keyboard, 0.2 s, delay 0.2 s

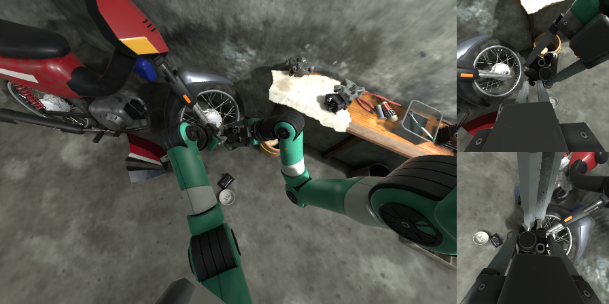R 8 525 271, -61 74 27, -11 -42 90, 61. L -27 499 255, 33 83 45, 74 7 -67, 17. Base. Camera 578, 0 93 36, 100 0 0

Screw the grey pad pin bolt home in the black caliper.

R> x10 L> k2 q4 l2
